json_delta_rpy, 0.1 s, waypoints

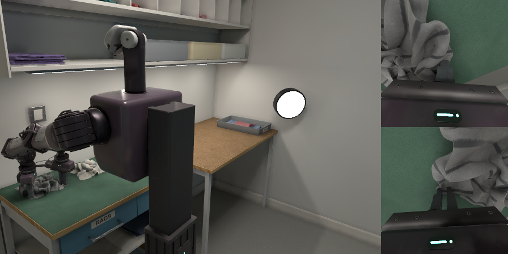R 637 -52 814, 1 0 -100, 92 39 1, 9. L 641 114 814, 1 0 -100, -80 61 -1, 0. Base. Camera -637 680 1517, 54 -80 -28, -82 -57 3

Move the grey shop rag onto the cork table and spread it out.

{"right": {"position": {"x": -1.9, "y": -1.3, "z": -6.1}, "rotation": {"roll": 0.0, "pitch": 0.5, "yaw": 0.0}, "grip": 0.05}, "left": {"position": {"x": -3.2, "y": 0.8, "z": -8.0}, "rotation": {"roll": 0.1, "pitch": 0.2, "yaw": 0.3}}, "base": {"forward": -0.2, "left": -0.1, "turn_left": 0.0}}
